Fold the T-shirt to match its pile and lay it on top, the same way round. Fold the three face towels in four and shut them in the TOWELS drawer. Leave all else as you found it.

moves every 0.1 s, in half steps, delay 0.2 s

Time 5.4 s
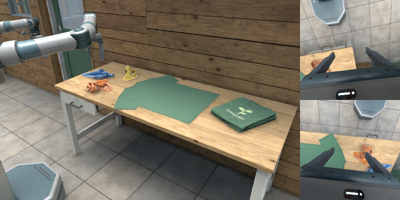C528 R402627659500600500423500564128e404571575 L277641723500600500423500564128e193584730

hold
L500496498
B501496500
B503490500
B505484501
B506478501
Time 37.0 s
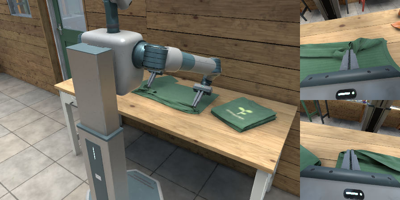C528 R568698602450553432420500560004e587617575 L491694683457570444421500561004e447616686

R496472495510500494500 L486436480506500492500
R496472495512500492500 L485438479506498495500
R493474495512500492500 L482438479508498494500
R495474494511502491500e522464476 L481440477508498494500
R494476492511500491500 L478440474508500494500
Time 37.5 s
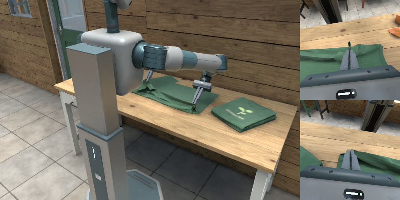C528 R567693601452561436420500560004e593610569 L488682680460575447420500561004e435607692

R492478491512500490500 L478442471508500494500
R491478489514500491500 L477444470508500494500
R492478488512500492500 L476446468509500492500
R491478489512502492500 L473450465509500492500
R490480488511500491500 L472452464509500492500
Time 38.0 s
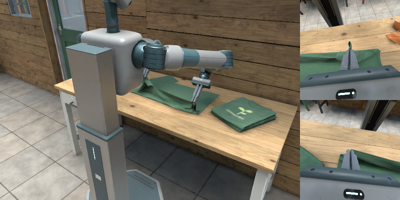C528 R566689600456569442420500560004e598603562 L484671675464580452420500561004e425600696

R488482486511500491500 L468456462508500494500
R487484485512500492500 L467462457508500494500
R485490482514500491500 L464470454508500491500
R486494480515500490500 L462480451509500492500
R483498477515500490500 L459490448509500492500e456490503
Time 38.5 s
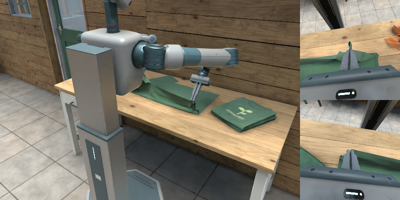C528 R564686598461575447420500560004e602599555 L479663668468585458420500561004e415595698

R483500477514500491500 L460498447508500494500e460494502
R481502474514500491500 L460504447508500494500e464496501
R481504474512502490500 L460506447506500495500e469500500
R480504473512502490500 L460508447506500495500
R478504474511500491500 L460510447506500495500
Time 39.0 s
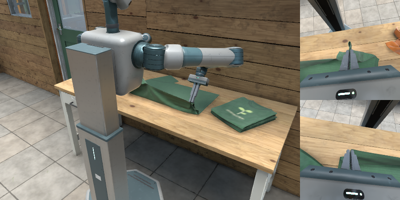C528 R561686594466583455420500560004e605596547 L471662658472589464421500561004e406593698

R478506474512500492500 L459512448508500494500
R478506474514500491500e506492474 L459514448508498494500
R480508473514500491500e506490474 L459514448508500494500
R478508471514500488500e507492471 L460516447506500495500
R480510473512500490500e507496471 L463522450506500495500
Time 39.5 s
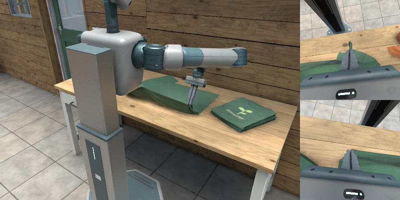C528 R557687589472588462420500561004e606594541 L464664648476592468420500560004e400594698

R480512473514500491500 L464526452506500495500
R481516474514500491500 L464532454506500495500
R479518476514500491500 L465536456506500495500
R482520476512500490500 L467540457506500495500
R482522479512500490500 L471542459508500494500
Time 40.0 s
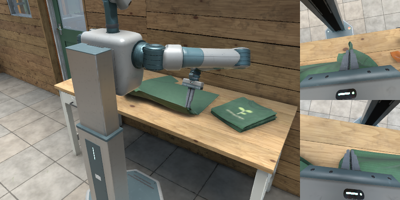C528 R554690584478593471420500561004e607594535 L457669638480594473421500561004e396598697

R483524480514500488500 L471546462508500494500
R483524480515500490500 L473548465506500495500
R485524479515500490500 L473552465505500496500
R485524479515500490500 L476552465505500496500
R485526482515500490500 L477554467
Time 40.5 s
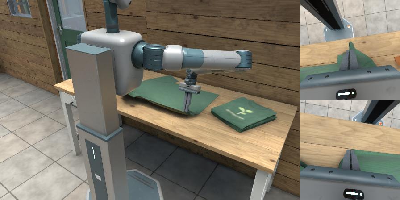C528 R551695580485597480420500561004e608597530 L451679631483596477420500561004e395605696

R486526483514500488500 L478556471503500497500e495538491
R487528485514500488500 L481558477503500497500
R488526486514500488500 L483556480503500497500
R492520491 L487542485
R495510494
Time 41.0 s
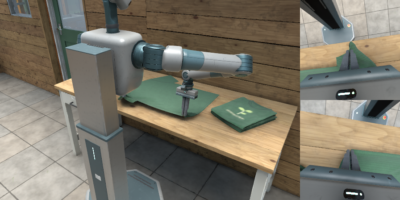C528 R548701576492599489420501561004e607601527 L447690625485597480420500561004e394614694

L496508495
hold
hold
hold
hold
hold
